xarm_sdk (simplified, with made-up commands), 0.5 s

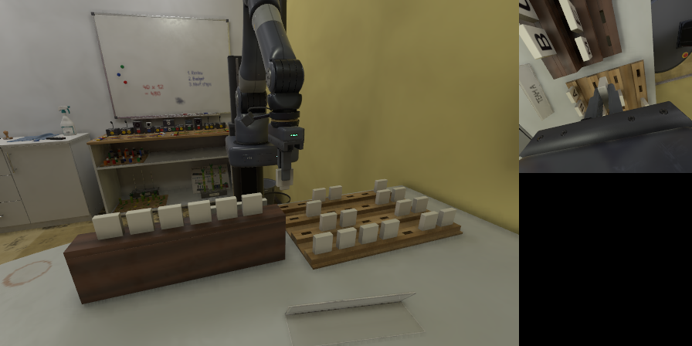R 494 9 168, -1 0 -100, -100 -9 1, 12. Base. Camera 1018 -149 359, -93 17 -32, 19 98 -3
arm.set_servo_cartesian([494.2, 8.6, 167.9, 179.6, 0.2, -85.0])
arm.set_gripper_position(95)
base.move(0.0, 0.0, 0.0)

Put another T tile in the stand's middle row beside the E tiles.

arm.set_servo_cartesian([516.9, -111.4, 182.1, 179.6, -0.2, -85.1])
arm.set_gripper_position(0)
